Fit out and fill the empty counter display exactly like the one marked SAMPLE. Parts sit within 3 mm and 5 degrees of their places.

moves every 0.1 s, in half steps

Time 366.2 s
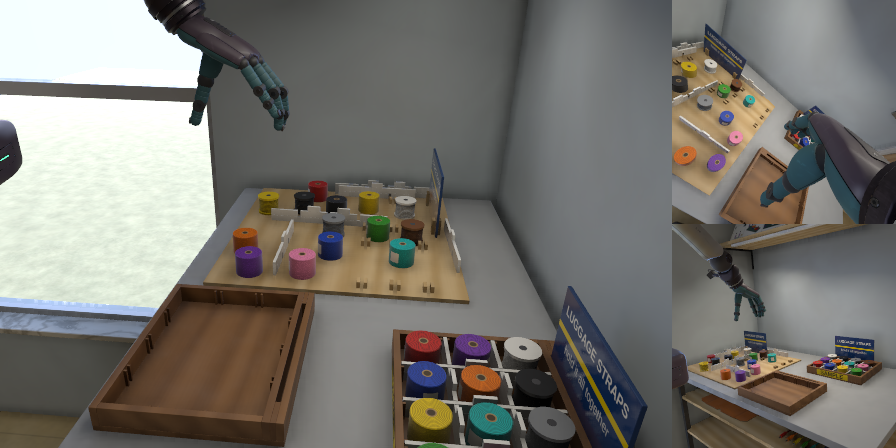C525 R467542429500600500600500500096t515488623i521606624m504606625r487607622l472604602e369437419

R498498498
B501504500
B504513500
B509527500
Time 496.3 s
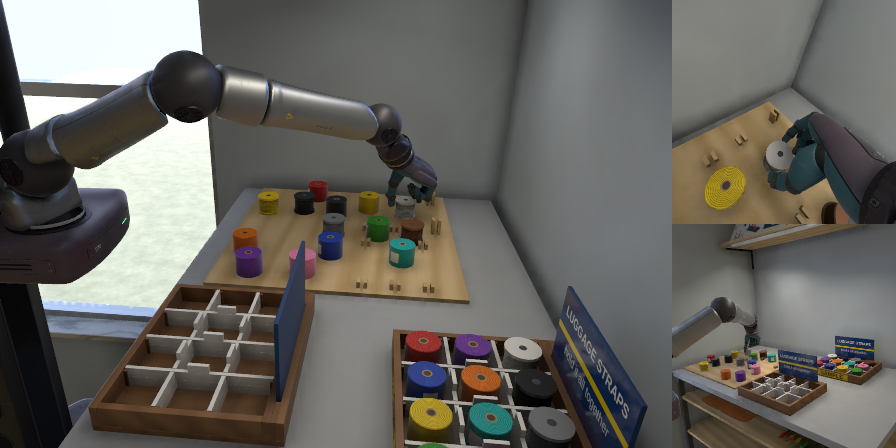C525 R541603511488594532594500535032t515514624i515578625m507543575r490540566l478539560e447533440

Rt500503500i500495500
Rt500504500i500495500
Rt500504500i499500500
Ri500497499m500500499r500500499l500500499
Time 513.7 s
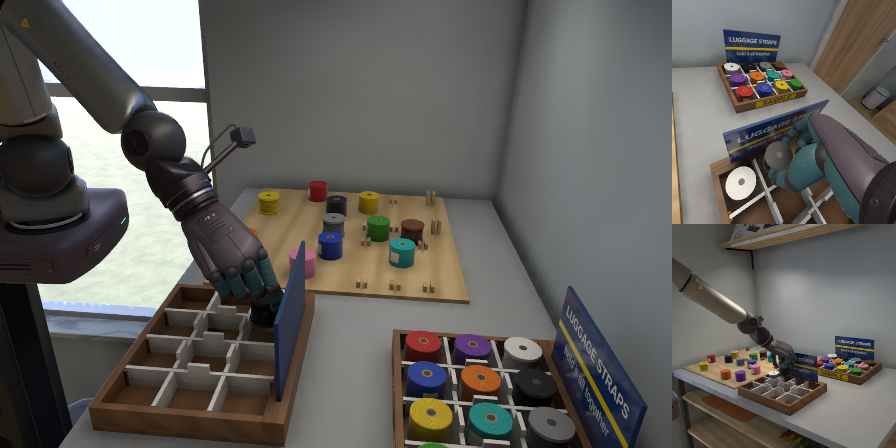C525 R479592395528594520558500418026t515518624i515574625m507545564r490542558l478541552e384490436

R496538500
R498544498
R496542498
R498538500
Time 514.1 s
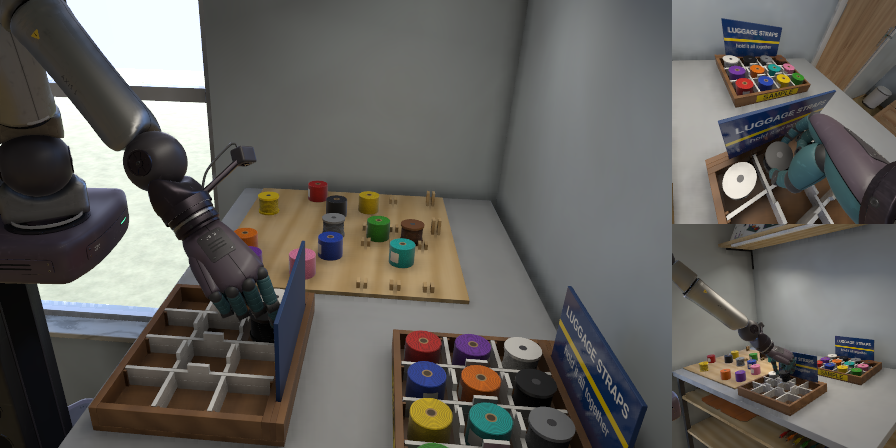C525 R479599395528594520558501418026t515518624i515574625m507545564r490542558l478541552e388491435

R498528500
R498520500
hold
hold
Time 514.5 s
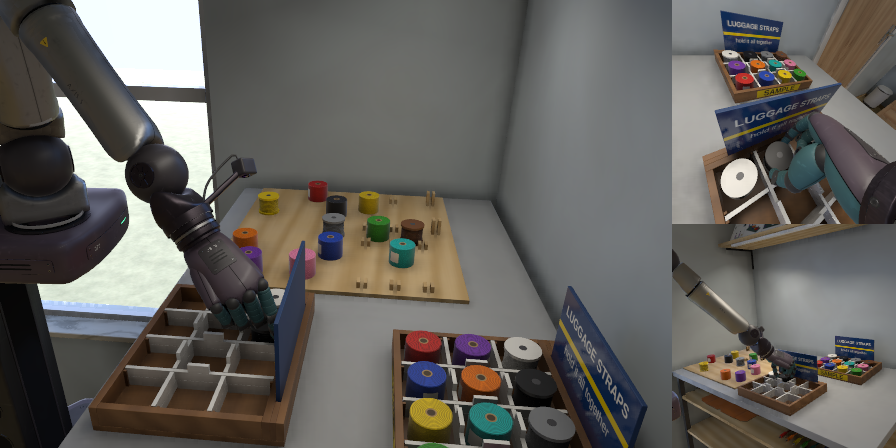C525 R479602395528594520558501418026t515518624i515574625m507545564r490542558l478541552e392491435

hold
R498500502
hold
hold
Rt501506499i500494499
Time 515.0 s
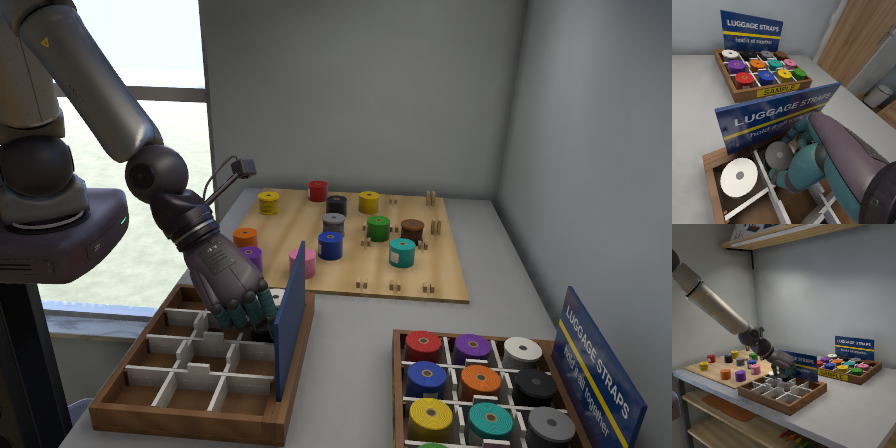C525 R479603395528594520558501418026t515518624i515574625m507545564r490542558l478541552e392491435

Rt500502500i500498500
Rt500499500i500501500
Rt500497500i501503500
Ri500502500
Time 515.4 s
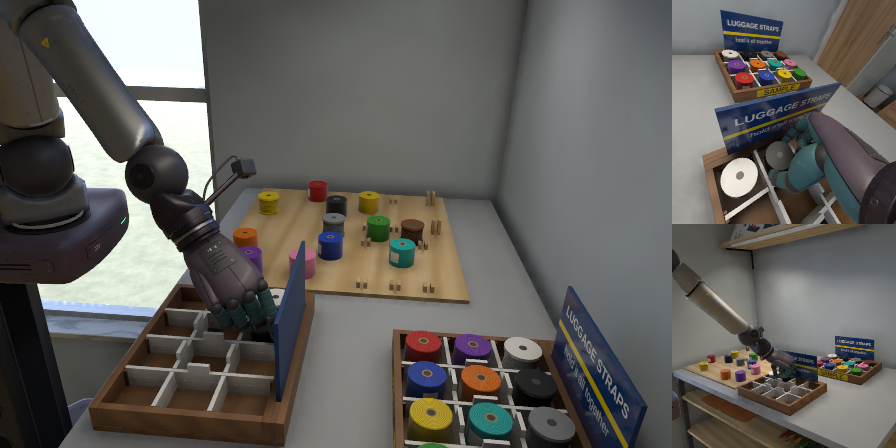C525 R479603395528594520558501418030t515516624i515577625m507545564r490542558l478541552e392491435

Ri500501500
R498496500m500499502r500500502l500500502
R498482500t500501500m500499505r500500503
R498464504m500499507r500500504l501498505
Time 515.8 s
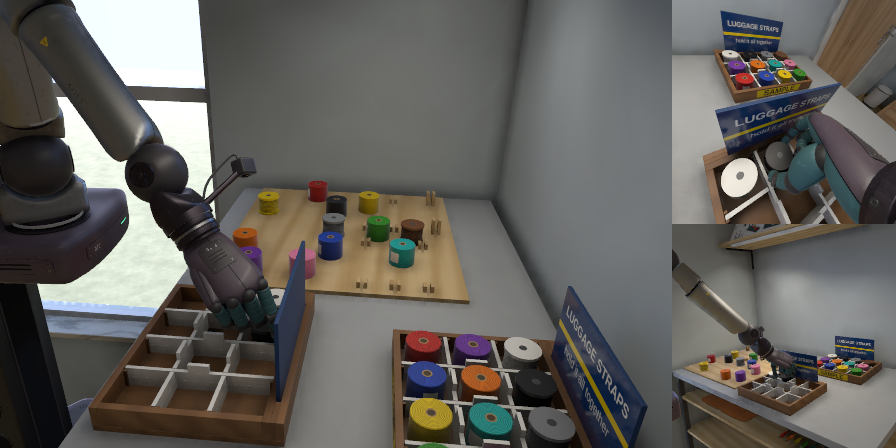C525 R479602395528594520558501418030t515515624i515577625m507544568r490542560l478541554e392491435

R492452528500498500500m500500506r499500503
R487450558500492500500m500500504l500500503
R479462594500482500500m500500503r500500502l500500502
R476474620500470500500r500500502l500500502
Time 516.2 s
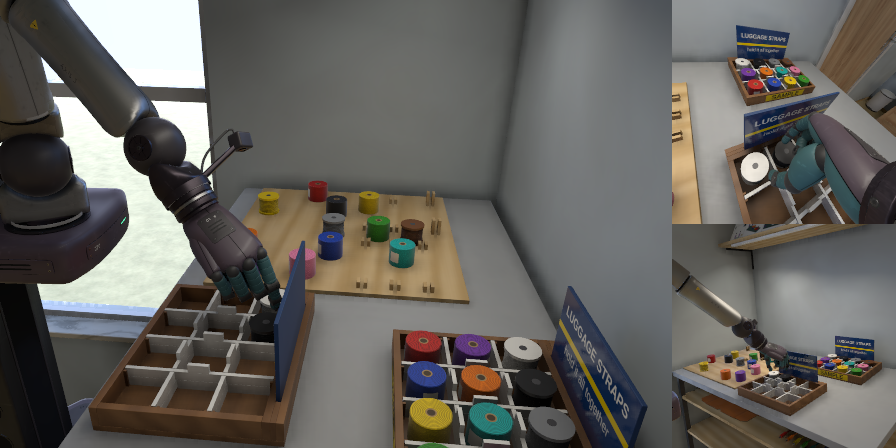C525 R477595404527594521562500421029t515516624i515577625m507543574r490542563l478540558e385489439

R478486638500460500500
R488492648500452500500r500499501
R504496652500448500500r500499501
R518496652500446500500e488508472
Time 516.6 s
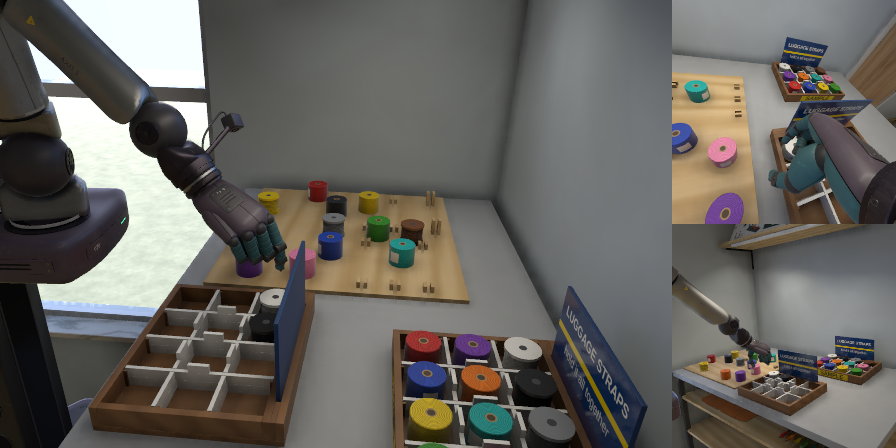C525 R476593427521594527579500439029t515516624i515577625m507543574r490541565l478539559e377487441

R534496650500448500500r500499501e511514462
R544496647502448500500e531518456
R556496643502448500500e553522451
R564498641502448500500e571528449
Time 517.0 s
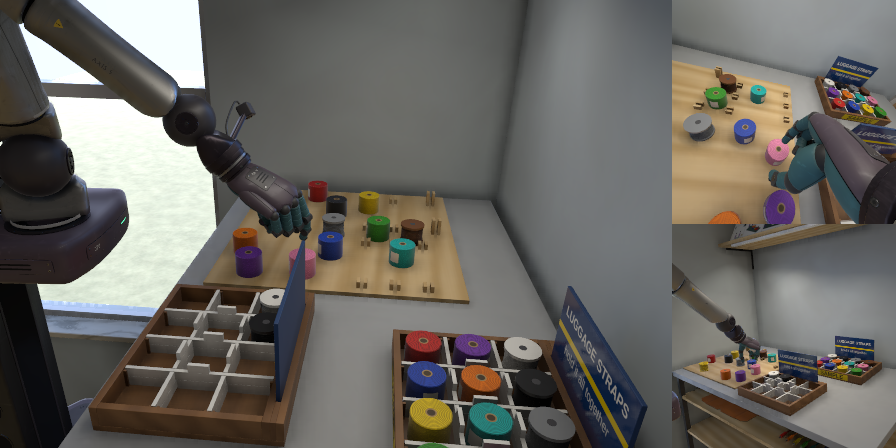C525 R483593450512594532593500463029t515516624i515577625m507543574r490540566l478539559e380489436

R568498637500448500500
R568500635500450498500
R564500625500454498500
R558502613502460500500
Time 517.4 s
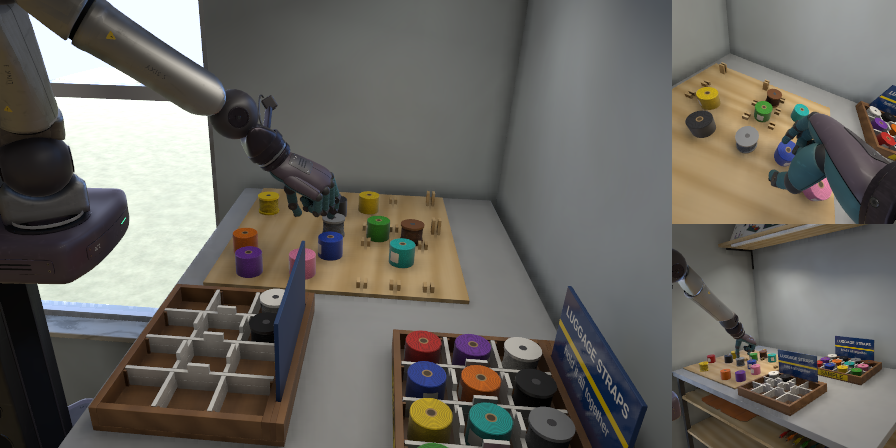C525 R494593470503594534599500489029t515516624i515577625m507543574r490540566l478539559e394494429

R549506597502470500500
R539510581502480500500
R529514562500488498500
R519516544
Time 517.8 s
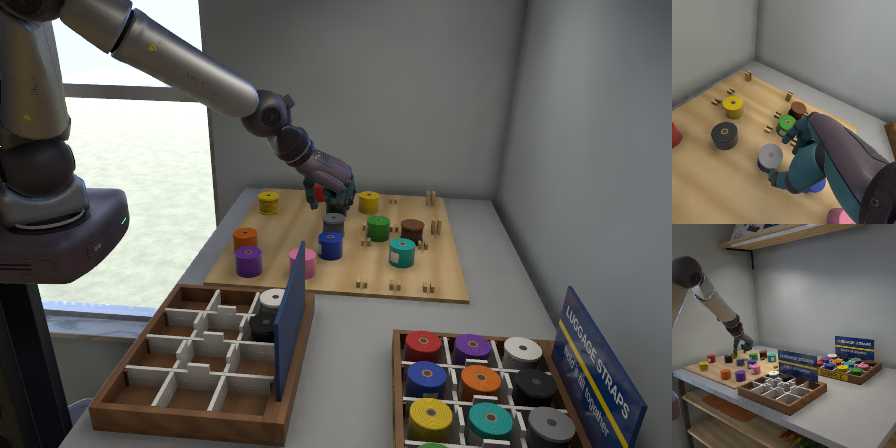C525 R500595482499594534600501500029t515516624i515577625m507543574r490540566l478539559e405499428

R510512526
hold
R502502504
hold
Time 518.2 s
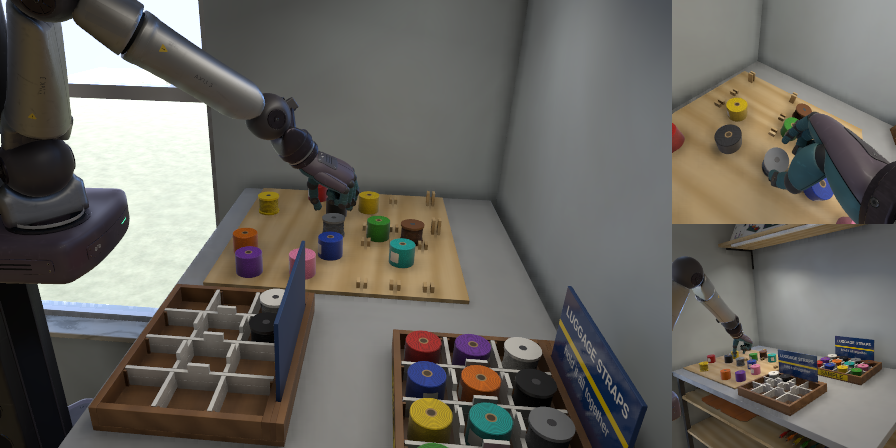C525 R501596485500594534600500501029t515516624i515577625m507543574r490540566l478539559e408499430

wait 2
R498508500t500494500i500506500
R498520500t500493500i500507500
R498530500i500506500
R498532500
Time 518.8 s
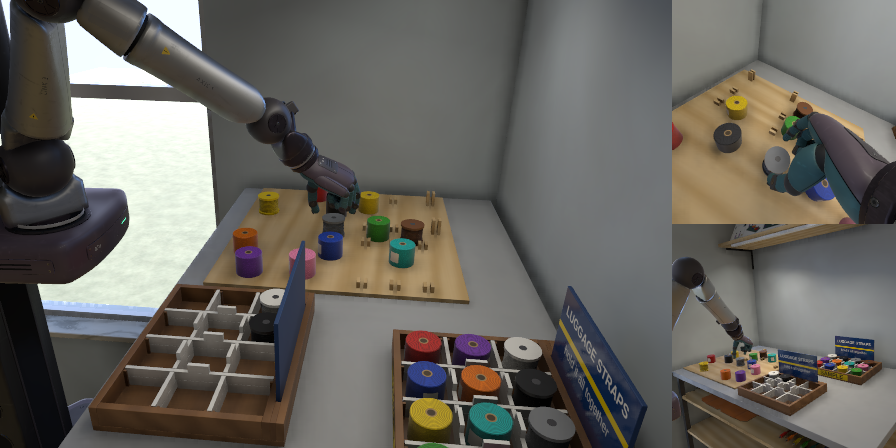C525 R502598485500594534600500501038t515510624i515583626m507543574r490540566l478539559e410500431

R498526502
R498520500
R498512500
hold
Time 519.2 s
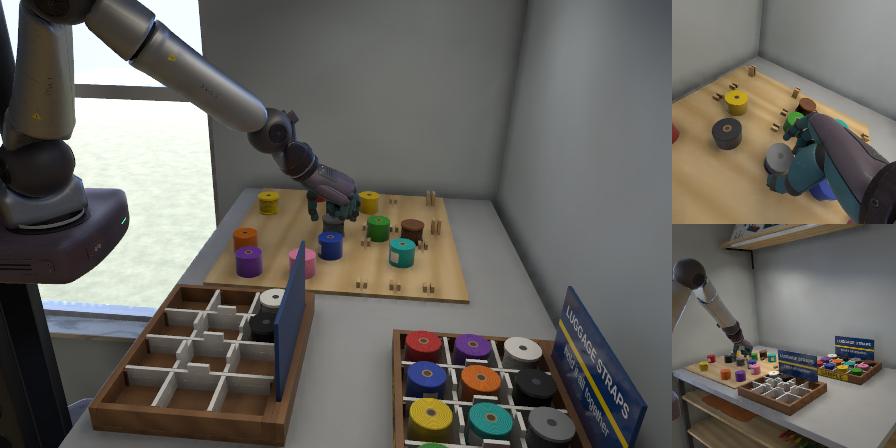C525 R502602485500594534600500501040t515509624i515584626m507543574r490540566l478539559e412500433

hold
hold
hold
Rt500506500i500496500
hold
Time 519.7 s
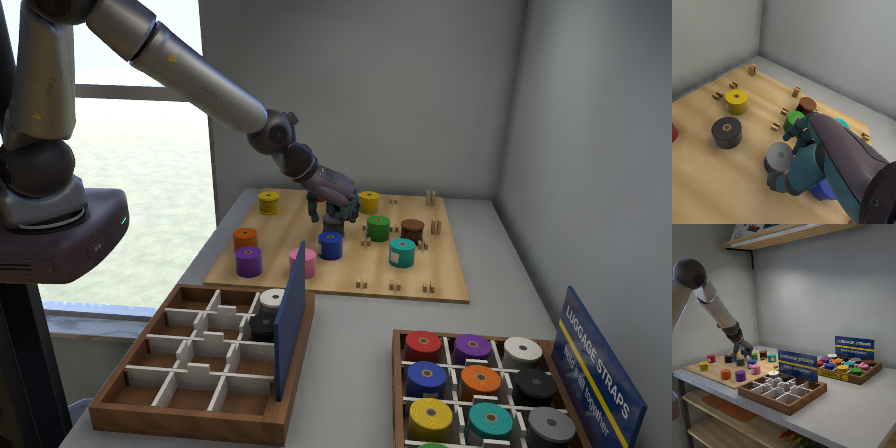C525 R502603485500594534600500501036t515512624i515582626m507543574r490540566l478539559e412500433

Rt500506500i500495500
Rt500504500i500495500
Rt500503500i500495500
Rt500503500i500495500
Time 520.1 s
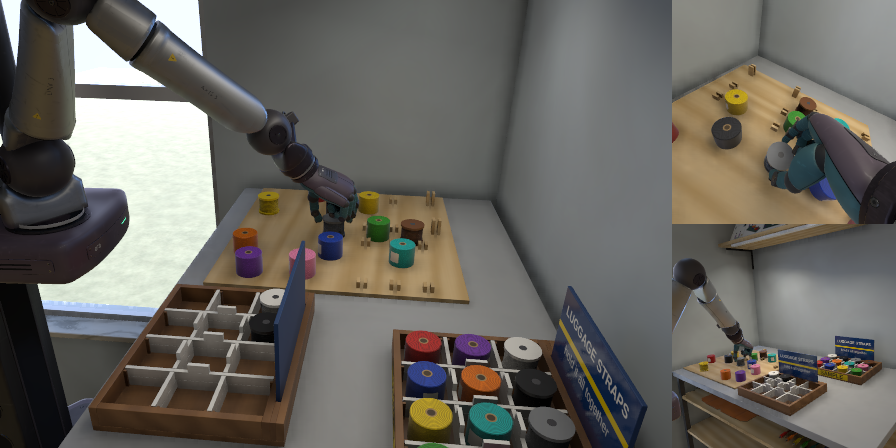C525 R502603485500594534600500501028t515517625i515576626m507543574r490540566l478539559e412500433

Rt500504500i500495500
Rt500501500i500498500
Rt501505499i501494499m500500498r500500499l501500499
Rt501507499i501493499m500500497r500500497l501500497
R498490500t501509499i501492499m500500497
R498474500m500500497r500500497
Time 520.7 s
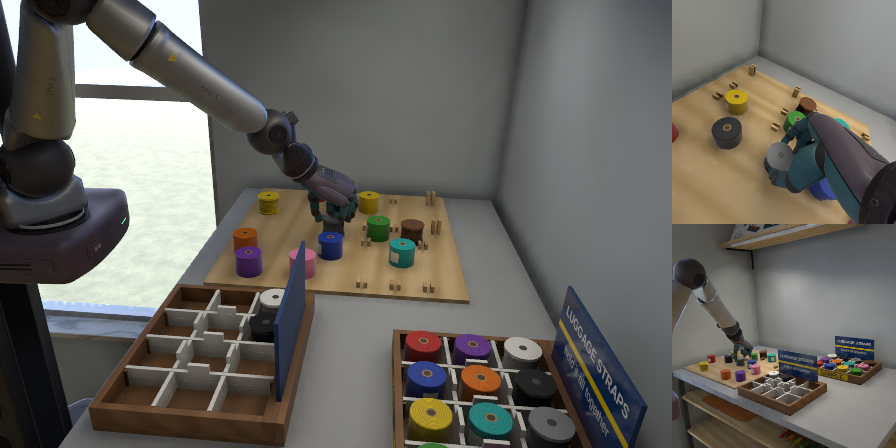C525 R502602485500594534600500501026t515518624i515575626m507544571r490540563l479539556e412500433

R496452490m500500497r500500497l500500498
R490434476500502500500m500500497l500500498
R477426448500506500500m500500497r500500497l500501498e433492451
R463432417500512500500e411486449
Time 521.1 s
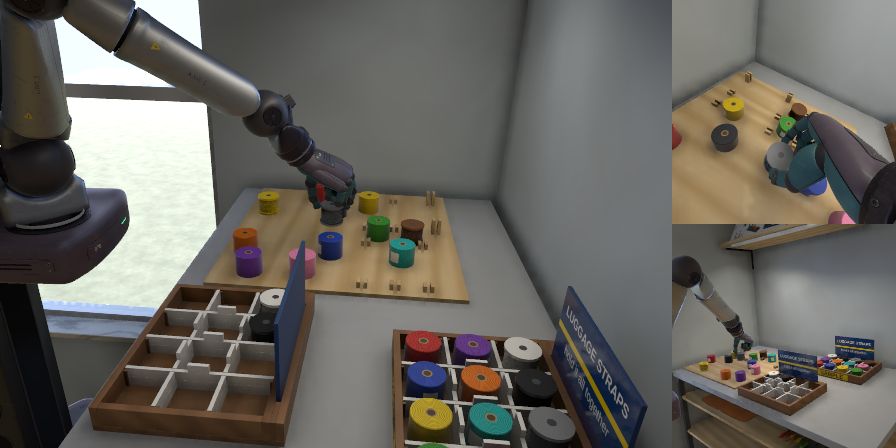C525 R500593481500594534600500499026t515518624i515575626m507544567r490540560l479540554e406499429

R452444389500522500500i500492499m500500497r500501498l500501498e395480459
R444456371500530500500
R440466365502538500500
R438472361500542500500m500501499r500501499
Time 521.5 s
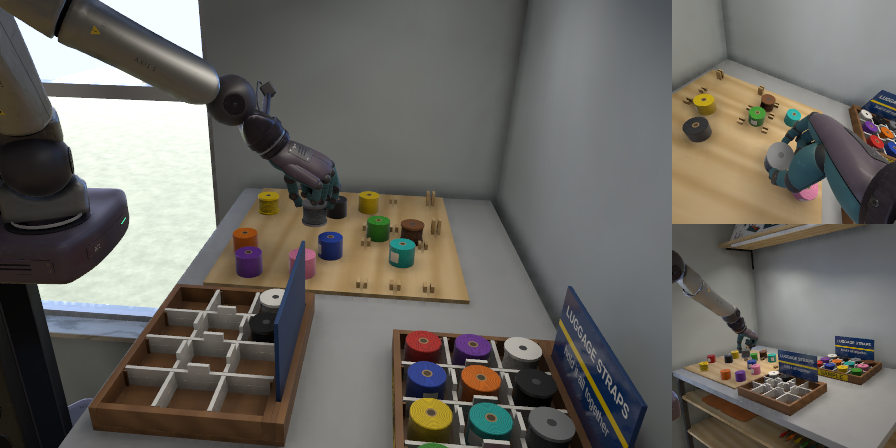C525 R492586462506594534599500483026t515518624i515575626m507544565r490541558l478541553e389495425

R438476361500542500500
R438476359500542502500
R438478359500542502500
R440478357500544502500
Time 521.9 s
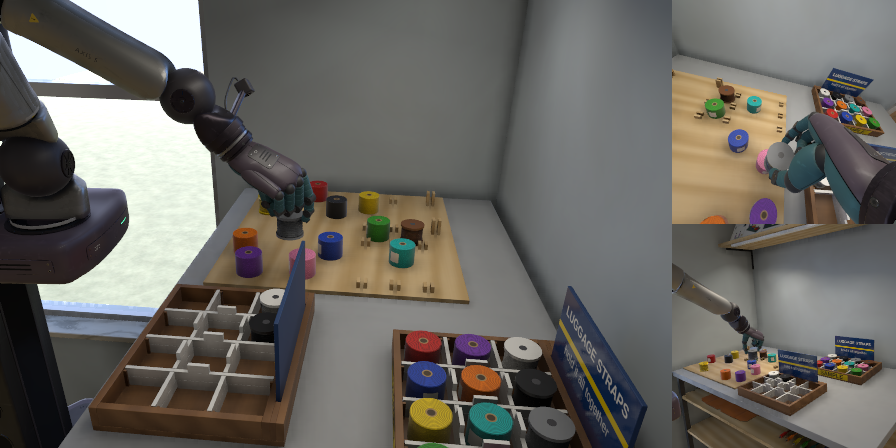C525 R482582440513594532592500461026t515518624i515575626m507545564r490542558l478541552e373492428

R442480359500544500500
R448484357500544500500e444494521
R456488355500542500500
R466496350500542500500
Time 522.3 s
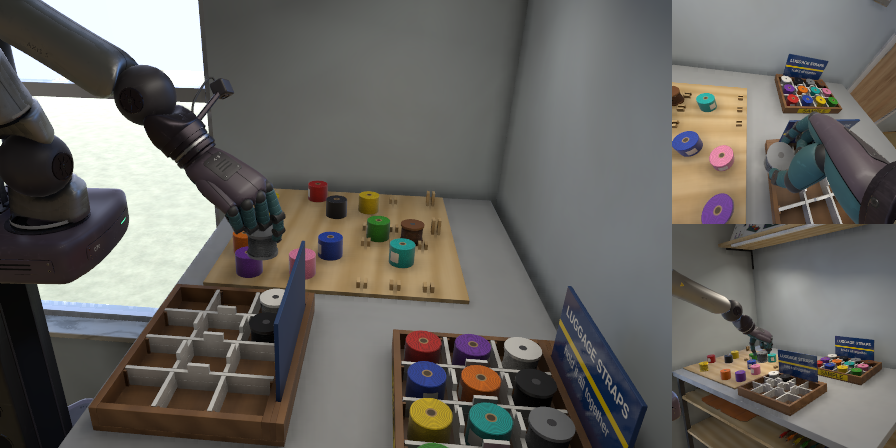C525 R474580418520594528581500441026t515518624i515575626m507545564r490542558l478541552e364491432

R480504350500542500500t499507499
R496516354498542500500
R512524364498540500500
R522532378498534500500
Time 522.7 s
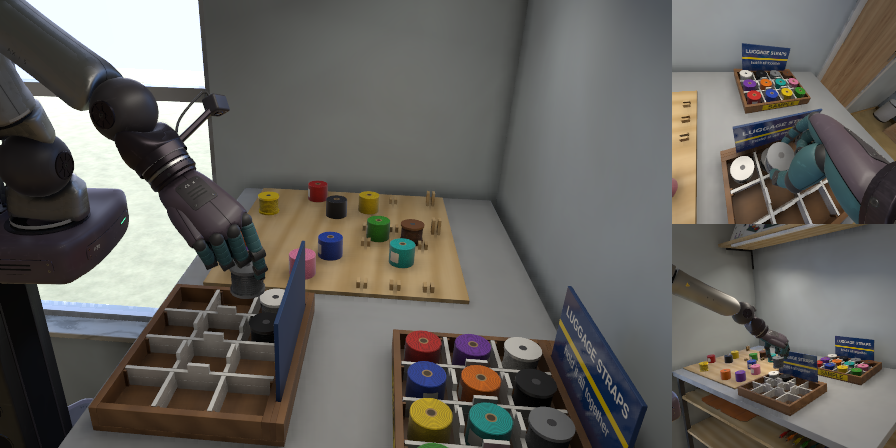C525 R474582395526594523566500425027t514518624i515575626m507545564r490542558l478541552e367491431

R525536396498526500500
R523538414
R517538436498510500500e537524455
R511538460e527520464
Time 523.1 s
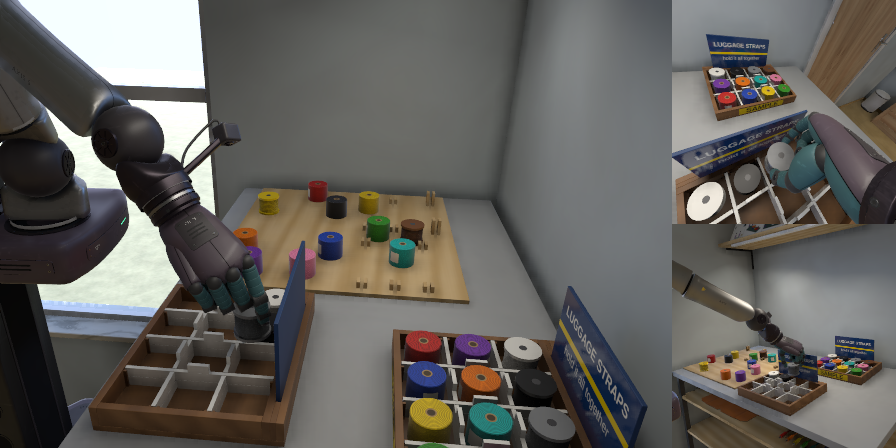C525 R477588382528594520559500419027t514518624i515575626m507545564r490542558l478541552e375494424

R506530480e522514478
R502520494e514506492
R500508498500500500500e508502498
Re504500500
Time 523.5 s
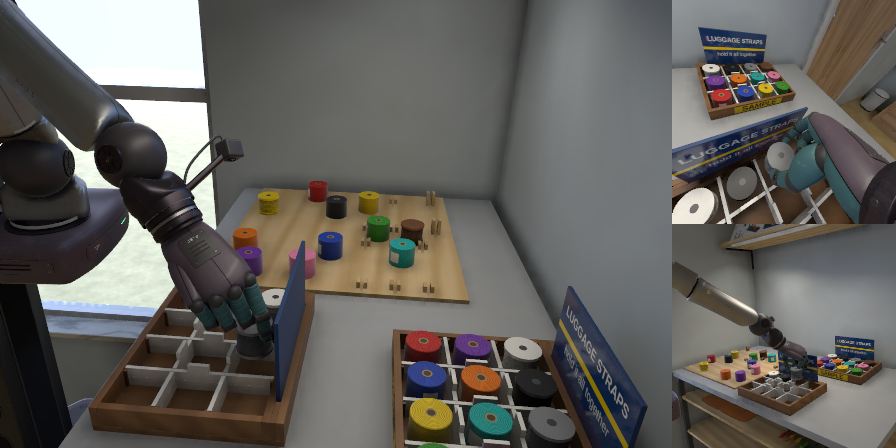C525 R478592380528594520558500419027t514518624i515575626m507545564r490542558l478541552e378496421

hold
hold
hold
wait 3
R498512502
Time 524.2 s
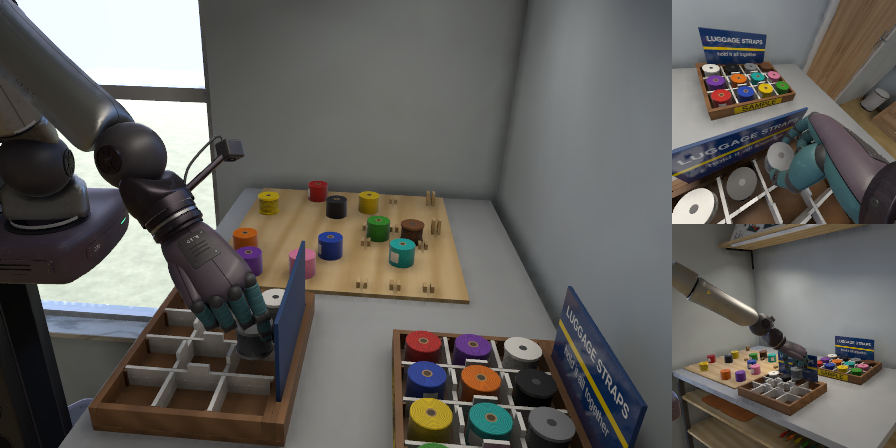C525 R478592380528594520558500419027t514518624i515575626m507545564r490542558l478541552e378495421

R498524502
R500538502
R500544502t501508499
R500542500
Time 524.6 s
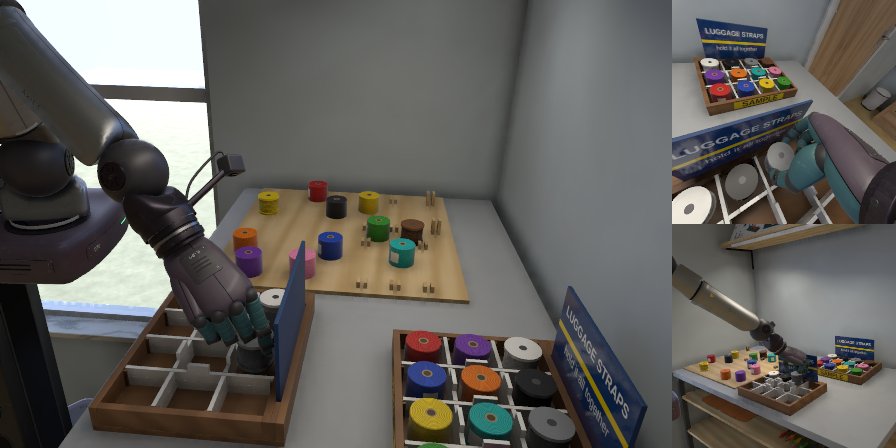C525 R478597380528594520558500419026t514518624i515575626m507545564r490542558l478541552e381496420

R498538502
R498528502
R498520502
R498512500
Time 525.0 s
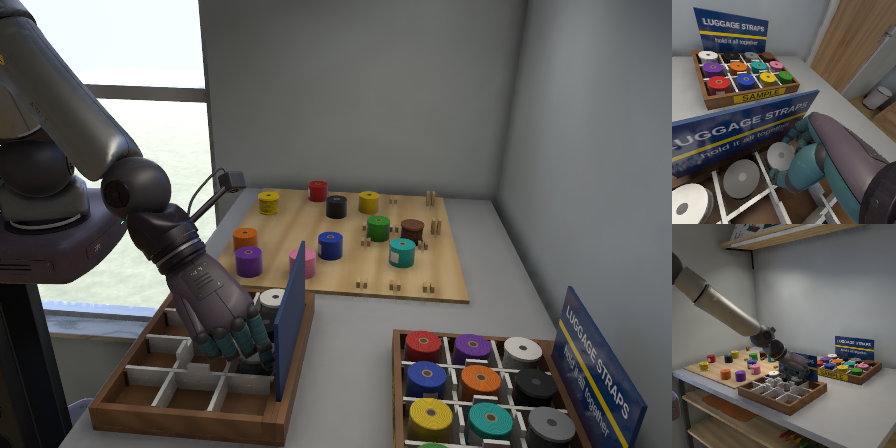C525 R478602380528594520558500419026t514518624i515575626m507545564r490542558l478541552e384497420

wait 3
Rt501506499i501494499
Rt500502500i500498500
Rt500499500i500501500
Rt500497500i500503500
hold
Ri500502500
R498496502t501500500m500499504r500500502l500499502
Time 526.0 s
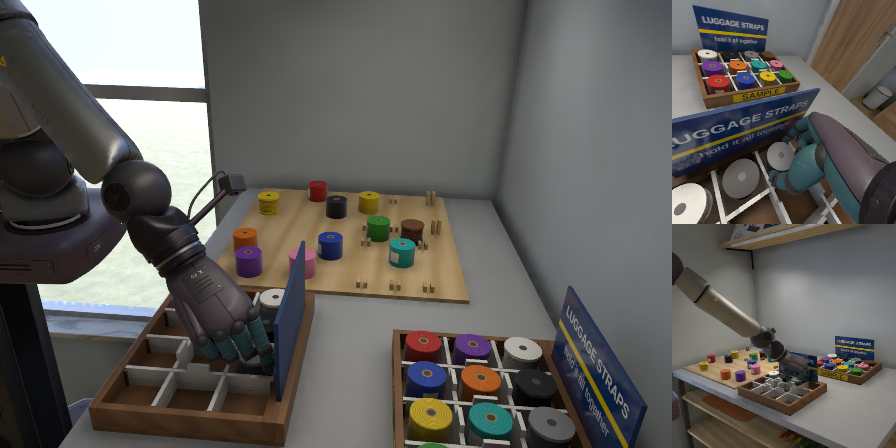C525 R478603380528594520558500419031t514515624i515578626m507545564r490542558l478541552e385497420

R498482502m500500506r500500504l501498503
R498464504m500499507r500499503l501499505
R496444514m500500505
R492432530m500500504r500500502l500500503
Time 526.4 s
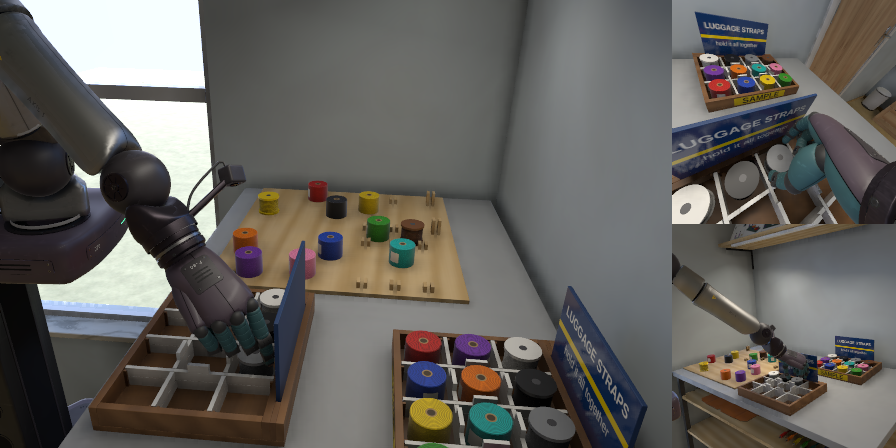C525 R478599380528594520558500419030t515515624i515578626m507543572r490541561l479539557e383496421

R485436566r500500502
R477450600l500500502
R474470626500498500500r500500502e477456604
R472484640e484460612
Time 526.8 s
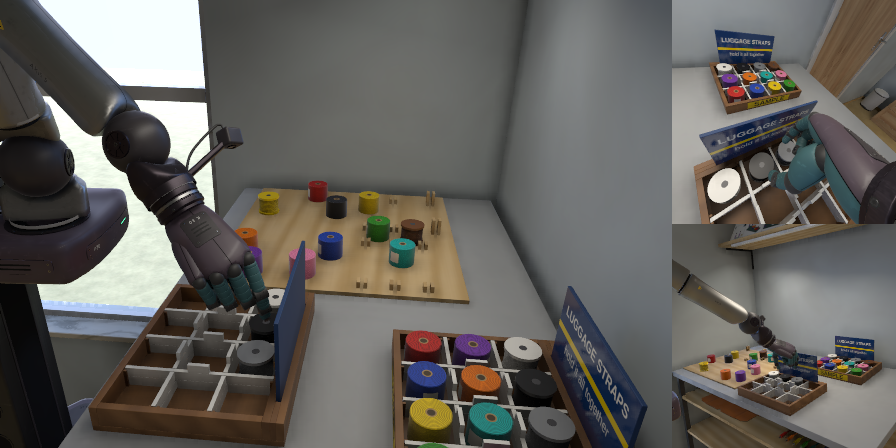C525 R476590393528594520558500419031t515515624i515578626m507544574r490541564l479539559e378490433

R472494646500496500500r500500502
R476500648
R488502648500496502500r500499501
R504504646
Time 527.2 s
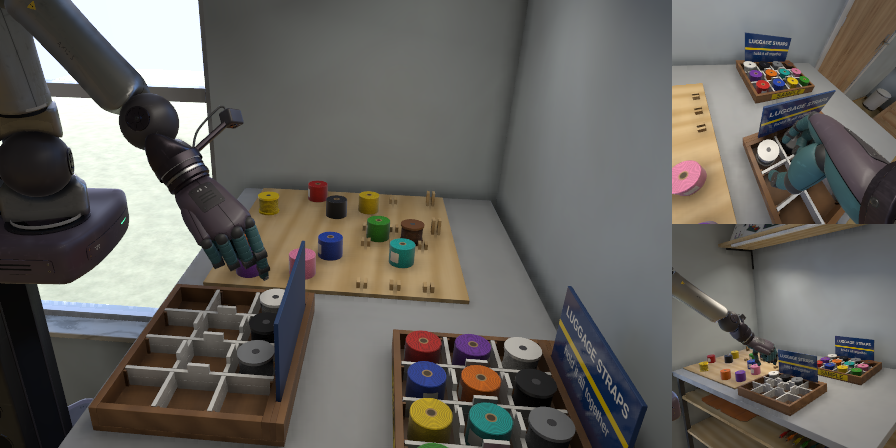C525 R472590415528594520560500420031t515515624i515578626m507544574r490541566l479539560e377485451

R526504642502496500500
R548504637
R570504627502496500500
R590504617e570512469
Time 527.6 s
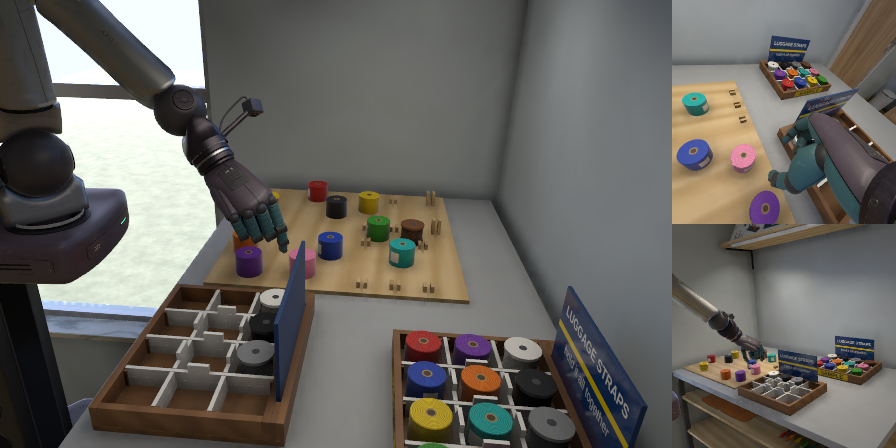C525 R478590437527594521561500421031t515515624i515578626m507544574r490540566l479539560e380485457

R605504605500498500500e589520457
R615504594500498498500e603526457
R621502588500496498500
R623502584
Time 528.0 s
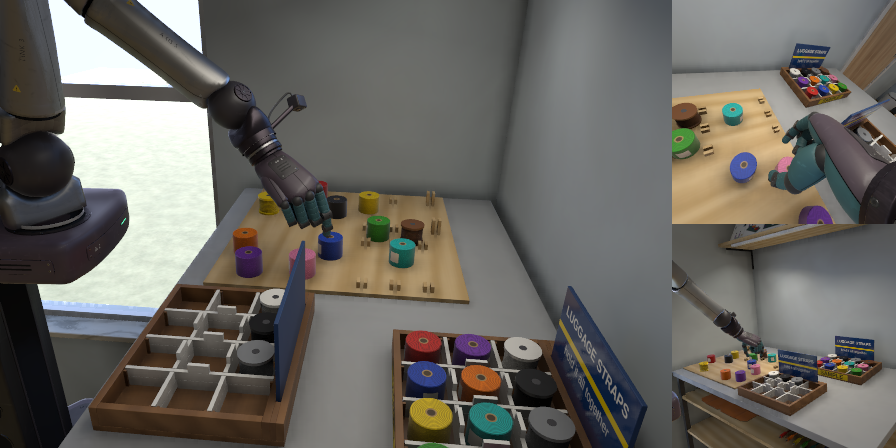C525 R496591452526594521562500422031t515515624i515578626m507544574r490540566l479539560e395488450

R623502582
R623502582500498498500
R621504580500496498500e612558498
R617504578e606562505
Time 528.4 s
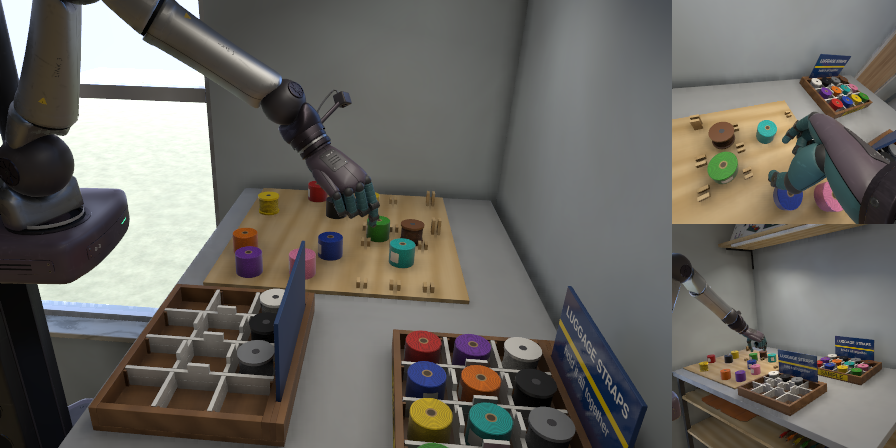C525 R516592464526594522564500423031t515515624i515578626m507544574r490540566l479539560e412496448

R607506571e598562509
R597508565
R581510555
R569514545
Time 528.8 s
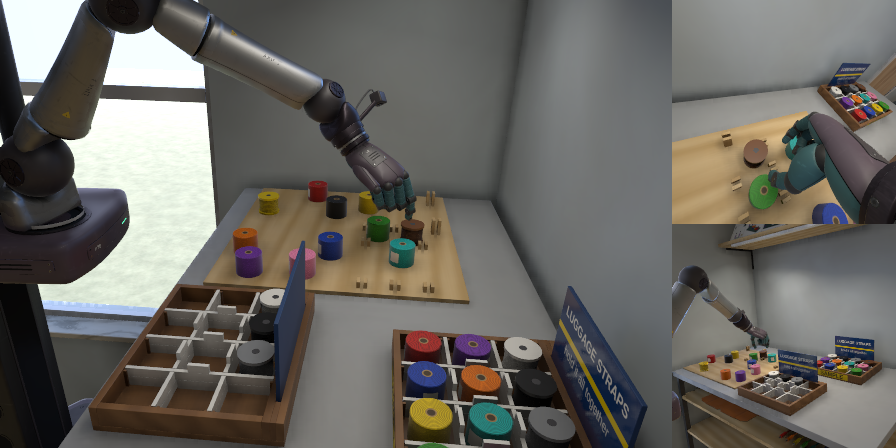C525 R532593475526594522564500424031t515515624i515578626m507544574r490540566l479539560e427505450

R550516533
R536518523
R520514514500498500500
hold
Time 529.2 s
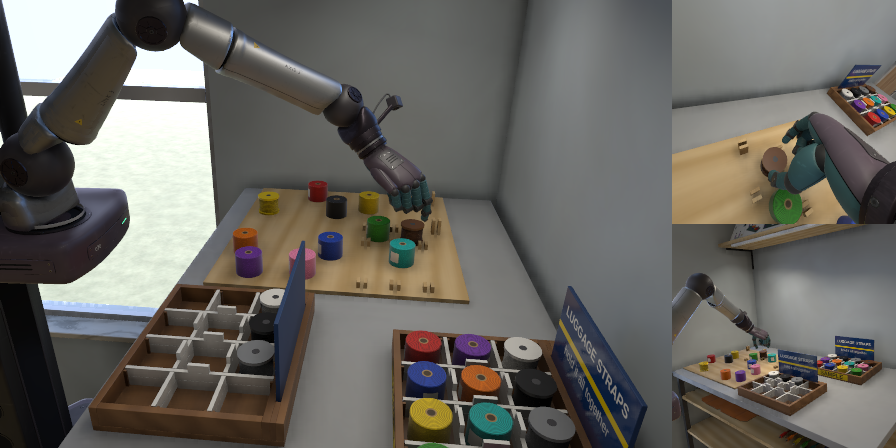C525 R539596479526594522565500424031t515515624i515578626m507544574r490540566l479539560e433510452

hold
hold
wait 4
R498508500t500494500i500506500
R498518500
